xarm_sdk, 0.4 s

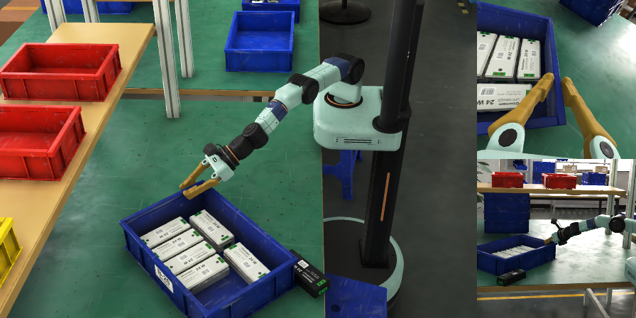R 472 440 85, 76 43 -49, 50 -86 2, 12. Camera 193 1580 1038, 10 -80 -59, -99 -10 -3
arm.set_servo_cartesian([471.9, 439.5, 85.2, 178.2, -60.7, 31.8])
arm.set_gripper_position(100)

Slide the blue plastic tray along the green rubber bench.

arm.set_servo_cartesian([519.2, 384.0, 85.2, 180.7, -56.7, 27.5])
arm.set_gripper_position(0)
